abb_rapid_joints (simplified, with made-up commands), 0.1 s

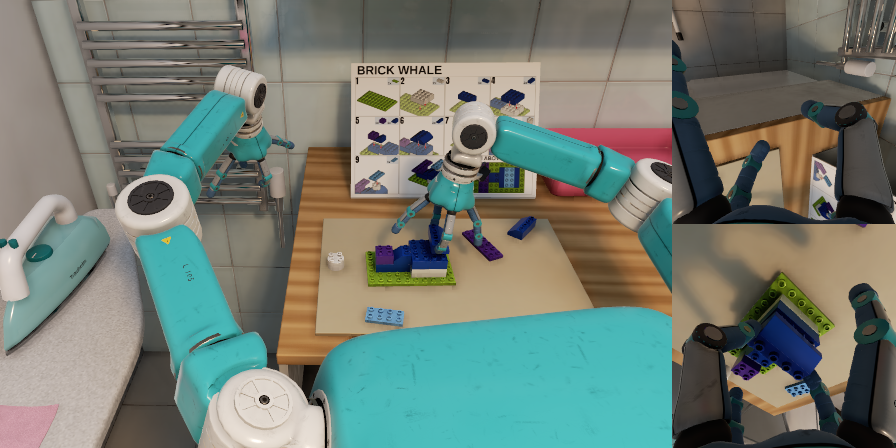R joints 94 35 -57 86 94 -96 -100, 495 -46 86, 2 18 -98, -99 16 0, 59, tips 0 -36 123, 76 0 121, 0 36 123, -75 0 122. L joints 100 48 -68 55 -96 86 62, 682 281 139, 36 0 -93, 77 56 30, 46, tips 0 30 123, 96 0 108, 0 -30 123, -96 0 109. Torso joints 299. Base. Camera -261 229 667, 81 -10 -58, -13 -99 -1
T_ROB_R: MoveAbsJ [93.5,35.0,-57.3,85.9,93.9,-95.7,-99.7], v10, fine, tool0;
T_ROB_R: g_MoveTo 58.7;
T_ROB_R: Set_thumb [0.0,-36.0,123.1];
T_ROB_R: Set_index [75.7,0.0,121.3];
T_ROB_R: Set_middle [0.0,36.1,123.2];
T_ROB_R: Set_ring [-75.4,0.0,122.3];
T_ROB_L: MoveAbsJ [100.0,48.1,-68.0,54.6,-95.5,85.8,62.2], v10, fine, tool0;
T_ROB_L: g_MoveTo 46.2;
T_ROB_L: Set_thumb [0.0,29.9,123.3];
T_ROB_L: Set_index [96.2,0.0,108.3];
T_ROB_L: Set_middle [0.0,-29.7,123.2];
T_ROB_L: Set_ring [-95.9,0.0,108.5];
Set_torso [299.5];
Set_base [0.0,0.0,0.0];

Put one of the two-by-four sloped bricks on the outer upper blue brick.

T_ROB_R: MoveAbsJ [93.5,34.5,-57.3,84.9,94.0,-95.7,-102.1], v40, fine, tool0;
T_ROB_R: g_MoveTo 44.1;
T_ROB_R: Set_thumb [0.0,-26.8,120.3];
T_ROB_R: Set_index [75.3,0.0,121.5];
T_ROB_R: Set_middle [0.0,21.4,120.0];
T_ROB_R: Set_ring [-75.2,0.0,122.4];
T_ROB_L: g_MoveTo 46.0;
T_ROB_L: Set_thumb [0.0,30.0,122.9];
T_ROB_L: Set_index [95.5,0.0,108.9];
T_ROB_L: Set_middle [0.0,-29.8,123.2];
T_ROB_L: Set_ring [-95.8,0.0,108.5];
Set_base [-0.1,0.0,0.0];
